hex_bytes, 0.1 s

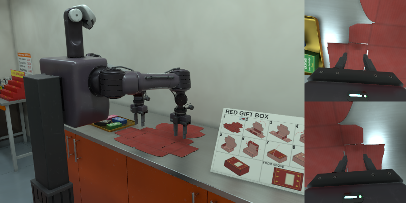R 142 561 1506, -1 100 0, 72 1 -69, 50. L -93 563 1737, 0 100 0, 71 0 -70, 50. Base. Camera 620, -1 24 97, 100 2 0

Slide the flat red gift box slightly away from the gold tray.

7FC80E7FF8008008008AE7FC80E7FB8008008008BA800800800
